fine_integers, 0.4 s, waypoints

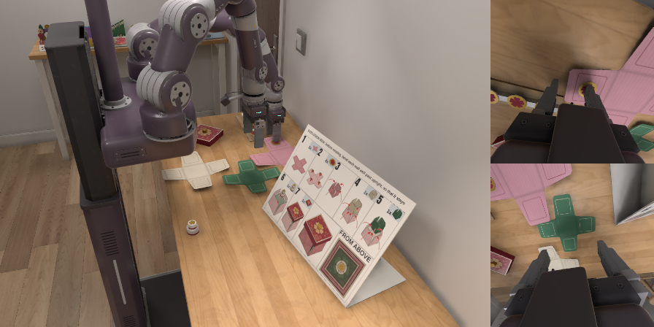R 344 -18 175, -1 0 -100, 0 -100 0, 94. L 511 223 23, 0 0 -100, 7 -100 0, 52. Base. Camera -43 -1127 835, 26 80 -55, 95 -31 -1
34438,-1774,17484,31377,-4,-100,9400,51114,22285,2319,31350,1022,13,5214,0,0,0

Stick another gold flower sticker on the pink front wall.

34349,-1812,17553,31395,0,-30,9400,48254,26386,5319,30263,8506,5,5213,30,1,7
